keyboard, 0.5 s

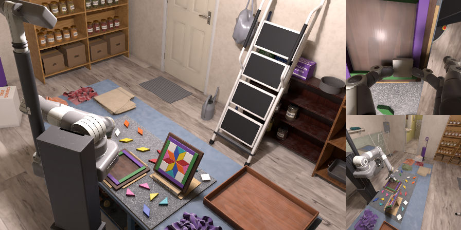R -312 1379 1457, -4 100 -5, -72 -6 -69, 41, tips 0 -35 158, 30 107 170, 0 29 161, -30 106 170. Base. Camera 1435, 3 57 82, 100 -6 0

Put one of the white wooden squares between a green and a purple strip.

> f10 x14 thumb 0 -1 0 index 0 5 -4 middle 0 1 0 ring 0 5 -3
